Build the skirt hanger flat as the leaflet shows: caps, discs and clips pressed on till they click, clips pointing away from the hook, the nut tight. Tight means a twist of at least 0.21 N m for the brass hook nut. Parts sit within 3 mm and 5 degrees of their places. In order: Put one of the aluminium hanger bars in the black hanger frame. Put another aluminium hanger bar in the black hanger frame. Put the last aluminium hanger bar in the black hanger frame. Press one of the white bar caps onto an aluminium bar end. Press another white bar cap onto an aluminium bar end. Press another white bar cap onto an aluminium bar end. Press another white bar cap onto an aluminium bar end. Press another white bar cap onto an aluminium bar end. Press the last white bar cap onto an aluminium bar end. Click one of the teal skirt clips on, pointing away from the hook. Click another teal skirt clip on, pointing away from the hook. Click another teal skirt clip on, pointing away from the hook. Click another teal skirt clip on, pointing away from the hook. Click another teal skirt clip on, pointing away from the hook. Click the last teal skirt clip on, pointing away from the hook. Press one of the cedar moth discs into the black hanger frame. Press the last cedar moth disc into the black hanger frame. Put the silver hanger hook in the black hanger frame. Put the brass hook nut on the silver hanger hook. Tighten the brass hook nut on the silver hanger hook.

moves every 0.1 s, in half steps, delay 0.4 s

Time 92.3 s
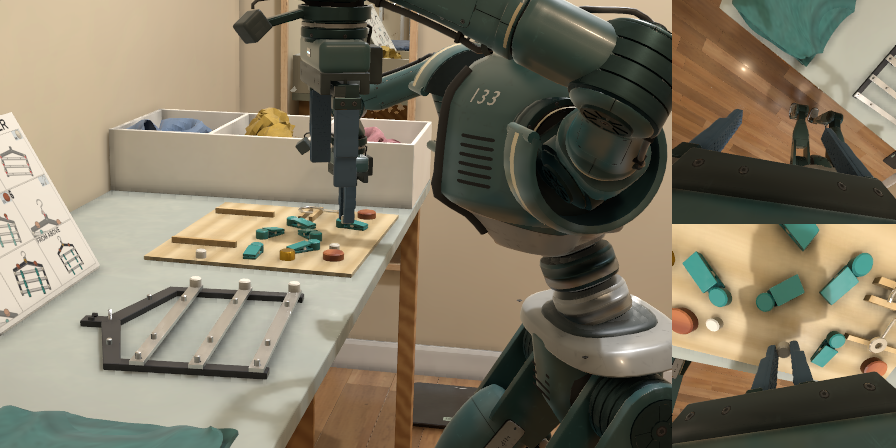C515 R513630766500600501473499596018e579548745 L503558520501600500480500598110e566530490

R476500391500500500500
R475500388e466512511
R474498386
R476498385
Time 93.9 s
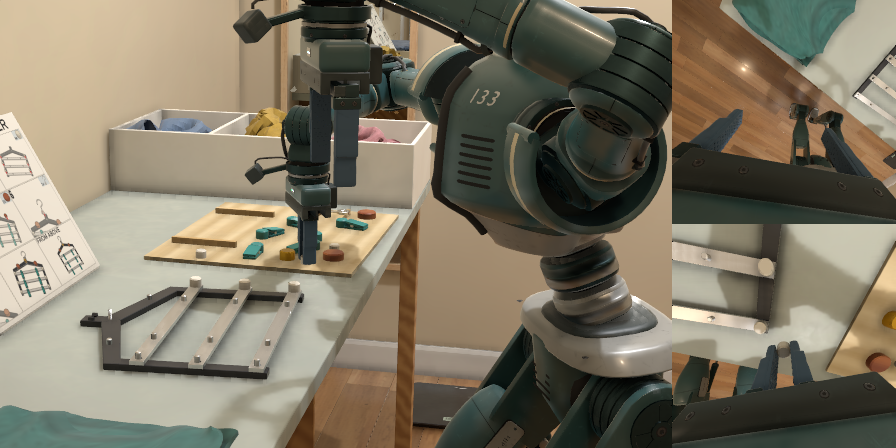C515 R494629680501600501473500596018e531564746 L503558520501600500480500598110e566530490

R480500384
R481498383
R482498385
R482498385
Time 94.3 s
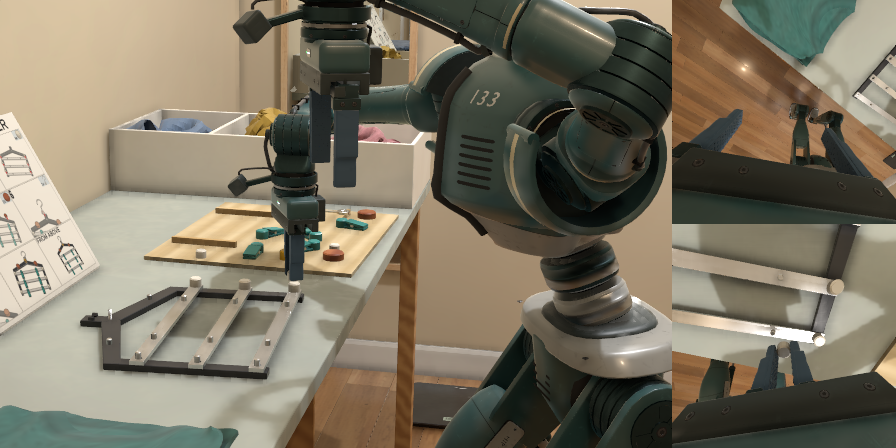C515 R489628656502600501474500596018e505572731 L503558520501600500480500598110e566530490

R482500385
R484500384e463500386
R485500386
R485498397
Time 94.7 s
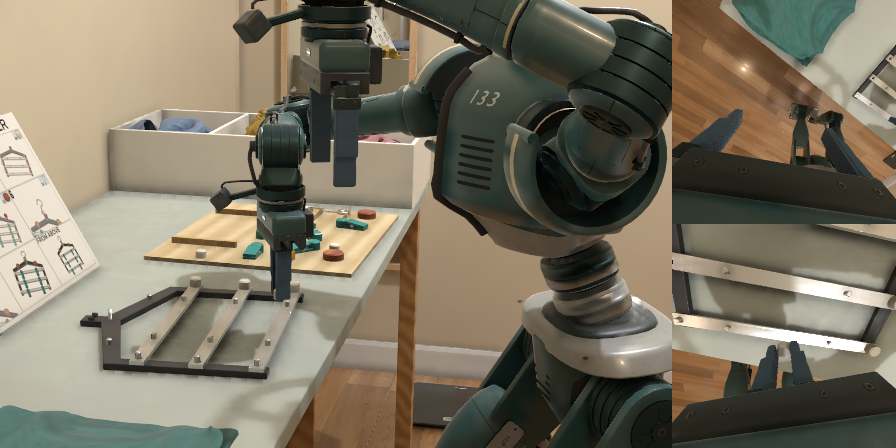C515 R485628635502600501474500596018e488578709 L503558520501600500480500598110e566530490

R488500411
R489502431
R491504448
R495510470
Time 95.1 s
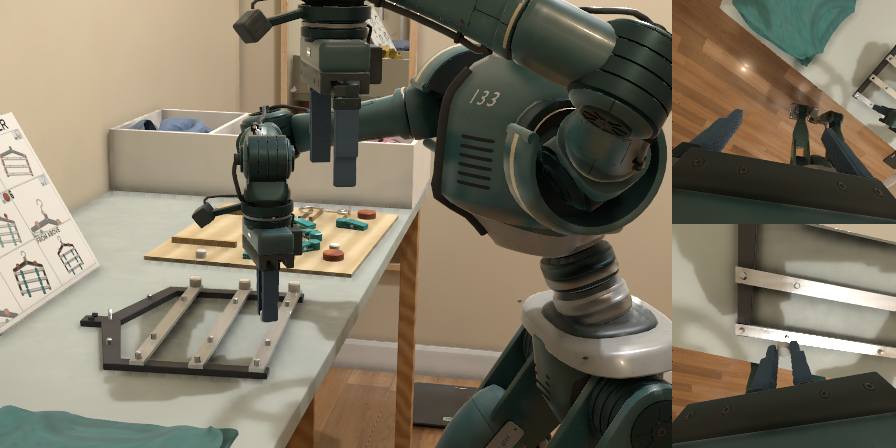C515 R481629608502600501474500596018e479578684 L503558520501600500480500598110e566530490

R499514485
R499510496
hold
R500500500
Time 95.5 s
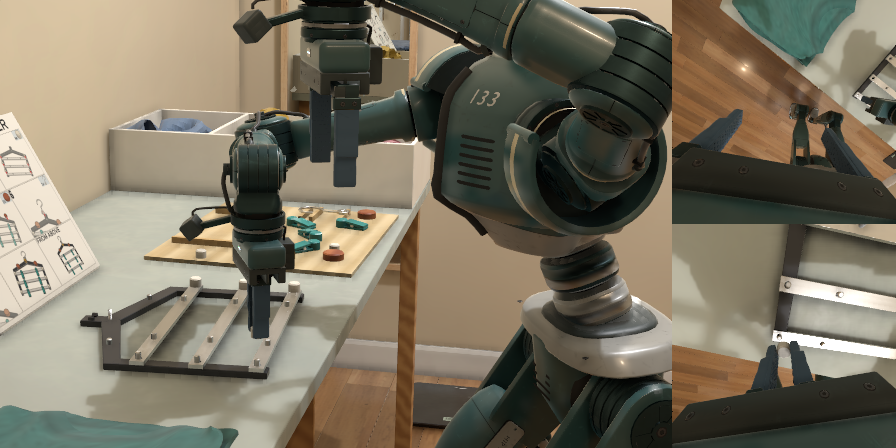C515 R479629595502600501474500596018e479579669 L503558520501600500480500598110e566530490

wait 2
R501514502500502500500
R499526503
R499530503
R500522500
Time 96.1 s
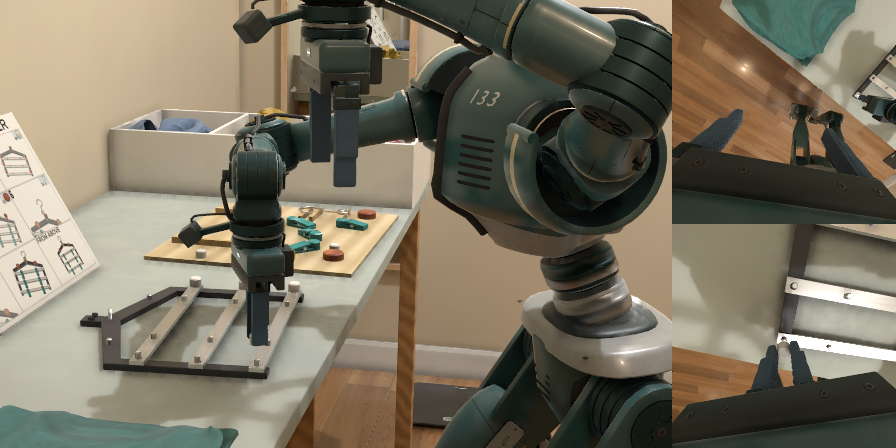C515 R479631594502600500473500596018e479579668 L503558520501600500480500598110e566530490

R500520500
R500518500
R500520500
R500520500
